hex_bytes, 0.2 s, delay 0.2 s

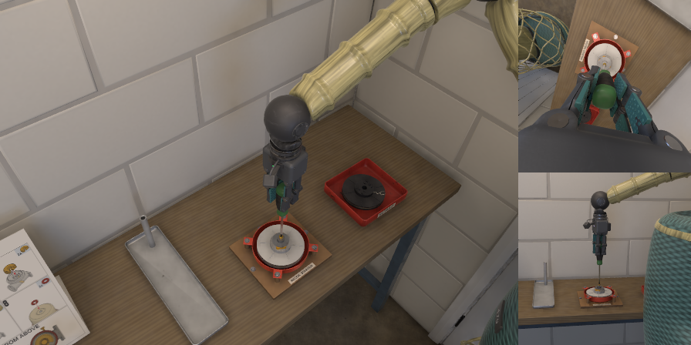R 52 792 617, 0 100 -1, -73 1 69, 28. Base. Camera 1042, 0 76 65, 100 0 0

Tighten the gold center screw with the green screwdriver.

80B809801802809CD9FF0800800800
